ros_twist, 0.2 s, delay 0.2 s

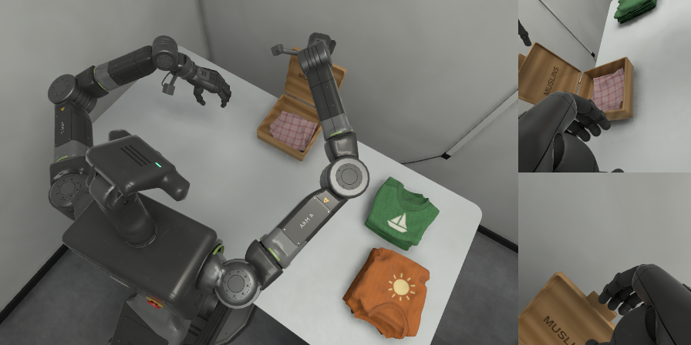R 742 -117 308, 27 5 -96, 95 17 27, 45, tips 15 17 124, 21 77 125, 4 77 126, -12 77 122, -27 79 110. L 517 125 217, 0 -1 -100, -40 92 0, 50, tips 15 -15 124, 21 -79 125, 4 -79 125, -13 -79 122, -27 -82 109. Base. Camera 23 -295 1072, 36 19 -91, 44 -90 -1

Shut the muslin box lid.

right_twist: {linear: {x: 0.102, y: -0.008, z: -0.015}, angular: {x: -0.01, y: -0.07, z: -0.30}}
right_gripper: {position: 0.045}
right_thumb: {thumb_x: 0.000, thumb_y: 0.000, thumb_z: 0.000}
right_index: {index_x: 0.000, index_y: 0.000, index_z: 0.000}
right_middle: {middle_x: 0.000, middle_y: 0.000, middle_z: 0.000}
right_ring: {ring_x: 0.000, ring_y: 0.000, ring_z: 0.000}
right_little: {little_x: 0.000, little_y: 0.000, little_z: 0.000}
left_twist: {linear: {x: -0.007, y: 0.043, z: 0.006}, angular: {x: -0.02, y: 0.00, z: -0.08}}
left_gripper: {position: 0.050}
left_thumb: {thumb_x: 0.000, thumb_y: 0.000, thumb_z: 0.000}
left_index: {index_x: 0.000, index_y: 0.000, index_z: 0.000}
left_middle: {middle_x: 0.000, middle_y: 0.000, middle_z: 0.000}
left_ring: {ring_x: 0.000, ring_y: 0.000, ring_z: 0.000}
left_little: {little_x: 0.000, little_y: 0.000, little_z: 0.000}
cmd_vel: {linear: {x: 0.000, y: 0.000}, angular: {z: 0.00}}
